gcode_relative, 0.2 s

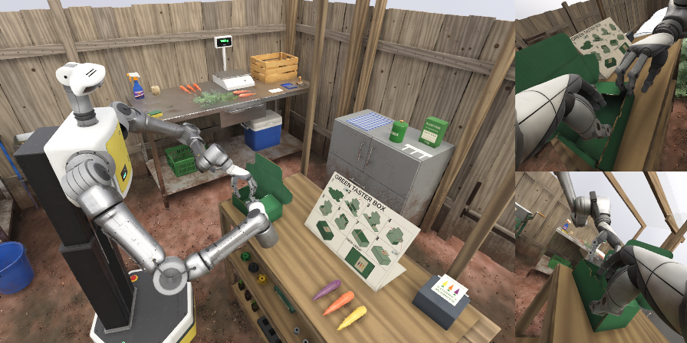R 609 -120 954, 0 62 -79, 1 79 62, 59, tips 13 14 134, 25 87 135, 4 90 133, -9 83 133. L 600 -6 977, 8 -26 -96, -94 31 -16, 40, tips 14 -23 135, 25 -79 136, 6 -79 135, -11 -80 132. Base. Camera 443 -1024 1822, 17 80 -57, 98 -21 0

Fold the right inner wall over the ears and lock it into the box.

T1 G91 G1 X0.0 Y0.0 Z0.0 A0.0 B0.0 C0.0 S57.3
T1 M100 (middle) 1.3 -0.7 0.4
T2 G91 G1 X-2.9 Y-2.9 Z1.8 A-2.7 B1.4 C6.8 S39.8
